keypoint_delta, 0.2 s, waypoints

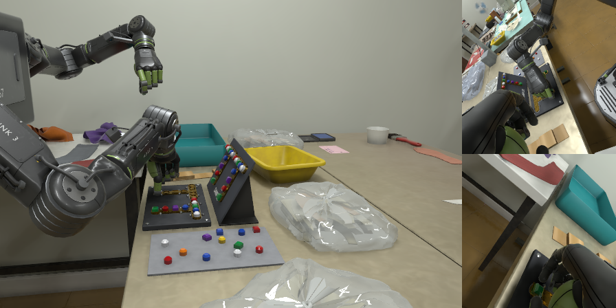R -184 324 926, 0 100 0, -15 0 99, 11, tips 17 28 106, 17 66 108, 6 44 73, -9 40 64, -22 39 58. L -258 101 1159, 0 100 0, -31 0 95, 17, tips 17 -25 106, 17 -70 108, 6 -44 74, -10 -40 66, -21 -39 59. Base. Camera 1098, 0 23 97, 100 0 0

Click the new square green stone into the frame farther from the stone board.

R501491497500500505502500496t500500500i500500500m500500501r500500501l500500501 L500500500499500505501500496i500500500m500500500r500500500l500499499 B500500500
